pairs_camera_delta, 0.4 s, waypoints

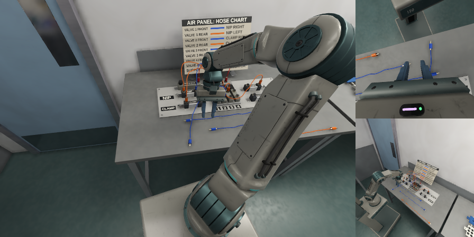R 135 -18 698, 0 87 50, -100 -1 2, 30. Base. Camera 657, 0 -64 -77

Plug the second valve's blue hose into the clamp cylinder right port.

position x=-60 y=+64 z=-1 rotation rx=-25.4 ry=+1.4 rz=+3.4 | base forward=+0 left=+0 turn_left=+0.0
